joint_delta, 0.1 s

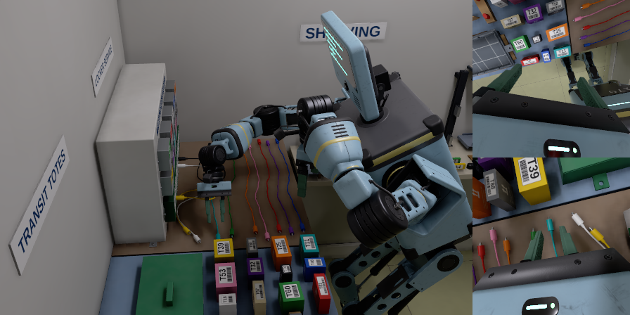R joints 109 17 -84 69 104 -63 -44, 604 26 63, 0 58 -82, 100 0 -1, 32. L joints 149 49 -76 117 127 -111 49, 356 214 334, 0 0 -100, -48 -88 0, 110. Torso joints 379. Base. Camera 626 1227 1056, -6 -84 -53, -100 8 -1

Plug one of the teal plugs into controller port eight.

R491490497494492509502500 L500500500500500500499500
